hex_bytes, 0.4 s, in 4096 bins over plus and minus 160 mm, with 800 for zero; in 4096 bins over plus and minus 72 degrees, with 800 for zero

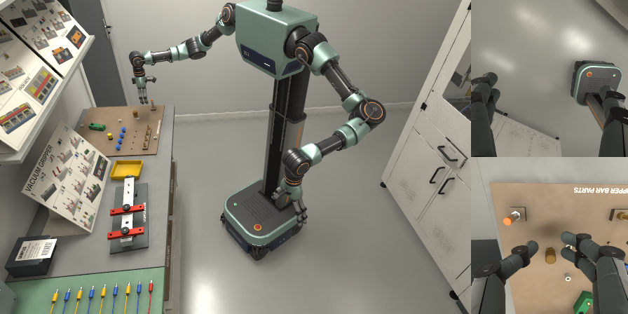R -502 928 1525, 1 100 -3, 14 -3 -99, 28, tips 0 -23 146, 12 22 147, -12 22 147. L 202 907 734, 0 100 0, -60 0 80, 126, tips 0 75 145, 12 -74 147, -12 -74 147. Base. Camera 1046, 1 66 75, 100 -1 0

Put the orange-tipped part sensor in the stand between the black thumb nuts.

8037FD7FF800800800C7280080080080080080080080080080080080080080080000080080080080080080080080080072077278B
